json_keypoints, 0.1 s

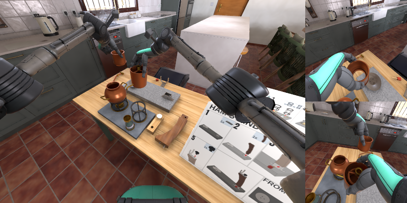R 646 79 1015, -29 38 -88, 73 68 5, 88, tips 14 -7 124, 20 95 126, 4 98 126, -13 95 123, -28 93 108. L 775 207 1057, 33 -35 -88, -74 -68 0, 68, tips 15 -7 125, 23 -90 125, 6 -90 125, -10 -43 56, -22 -41 51. Base. Head 0 38. Camera 142 -4 1291, 70 0 -71, 0 -100 0
{"right": {"points": [681.9, 33.4, 1120.1, 606.9, 42.2, 1012.2, 686.1, 115.9, 1017.6], "thumb": [14.4, -6.7, 124.4], "index": [20.4, 95.1, 126.0], "middle": [3.9, 98.1, 125.5], "ring": [-12.5, 94.6, 122.7], "little": [-28.0, 93.1, 107.6]}, "left": {"points": [735.3, 249.4, 1161.8, 742.4, 177.4, 1056.4, 807.1, 237.1, 1056.7], "thumb": [15.0, -7.0, 124.6], "index": [23.5, -90.1, 125.0], "middle": [6.1, -89.9, 125.0], "ring": [-10.5, -43.0, 55.7], "little": [-21.9, -41.4, 51.0]}, "base": [0.0, 0.0, 0.000], "head": [-0.001, 0.663]}

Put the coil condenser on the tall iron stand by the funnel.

{"right": {"points": [683.5, 36.3, 1120.2, 614.0, 49.9, 1012.7, 682.1, 113.3, 1017.1], "thumb": [14.5, 30.3, 126.5], "index": [19.8, 75.4, 127.1], "middle": [5.1, 79.5, 124.4], "ring": [-11.7, 89.5, 122.4]}, "left": {"points": [736.9, 252.7, 1160.7, 749.3, 185.3, 1055.6, 803.2, 234.8, 1055.6], "thumb": [17.7, -38.4, 120.4], "index": [21.8, -73.4, 124.3], "middle": [5.8, -75.5, 123.3], "ring": [-10.7, -43.3, 55.2], "little": [-21.1, -40.6, 51.8]}, "base": [-3.7, -5.2, 0.009]}
